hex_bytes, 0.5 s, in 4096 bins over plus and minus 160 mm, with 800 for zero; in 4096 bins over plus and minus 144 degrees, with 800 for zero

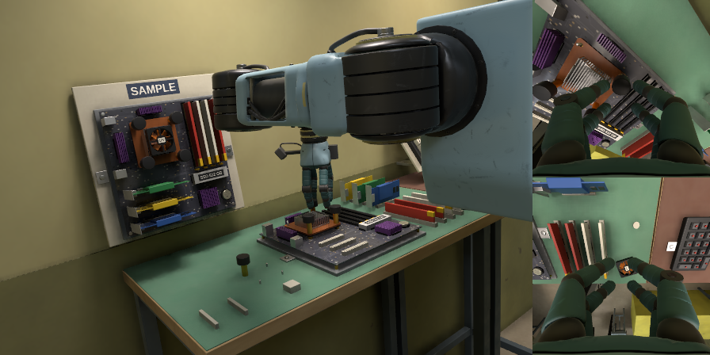R 405 224 1027, 0 100 0, 82 0 57, 16, tips 19 -16 131, 19 16 131, -19 16 131, -19 -17 131. L 91 277 948, 0 100 0, 26 0 96, 29, tips 19 23 131, 19 -22 131, -19 -23 131, -19 23 131. Base. Camera 350, -2 22 98, 99 11 0

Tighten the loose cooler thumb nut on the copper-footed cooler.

800800800800800800DB080080080080080080080080080080080080088C8DB80280080446BBCB800800800800800800800800800800800800800800800
